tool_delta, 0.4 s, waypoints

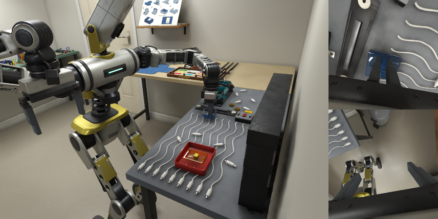R -289 252 483, 0 100 0, -63 0 -78, 110. L 193 483 902, 0 100 0, -34 0 -94, 13. Base. Camera 510, -3 45 89, 100 7 0

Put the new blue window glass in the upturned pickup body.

R500500500 L503435438500500457496 B500500500
